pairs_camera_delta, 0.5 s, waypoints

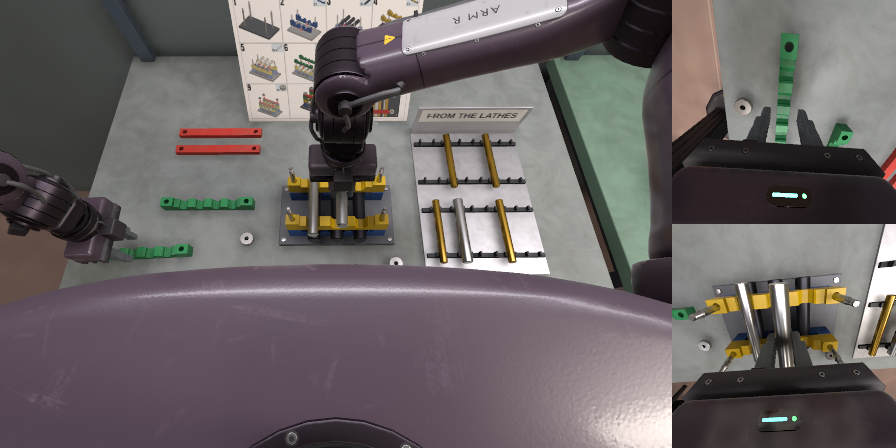R 11 -67 617, 0 38 93, 100 -1 0, 21. L -433 47 649, 0 37 93, -5 -93 37, 38. Base. Head 0 68. Camera 670, 0 -37 -93

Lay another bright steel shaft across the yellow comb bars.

R: position x=-11 y=+10 z=+30 rotation rx=+0.2 ry=-0.3 rz=+0.1 grip=-21 | L: position x=+1 y=+0 z=+0 rotation rx=-0.1 ry=+0.0 rz=+0.0 | base forward=+0 left=+0 turn_left=+0.0
